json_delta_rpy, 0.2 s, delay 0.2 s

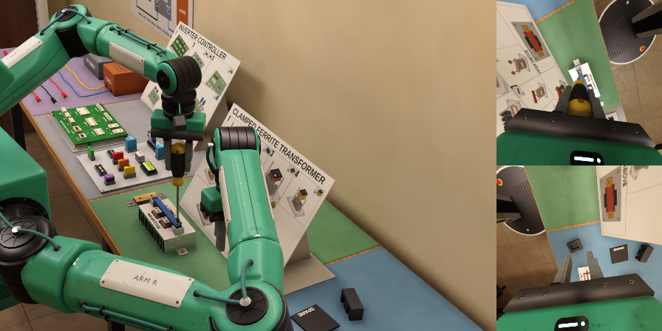R 435 -313 182, 0 1 -100, 99 -16 0, 30. L 479 -68 222, -1 0 -100, -73 68 0, 31. Camera -213 -1099 922, 57 66 -49, 77 -63 6

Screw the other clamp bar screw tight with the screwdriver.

{"left": {"position": {"x": -0.7, "y": -0.3, "z": 0.7}, "rotation": {"roll": 0.3, "pitch": -0.1, "yaw": 25.2}, "grip": 0.00}}
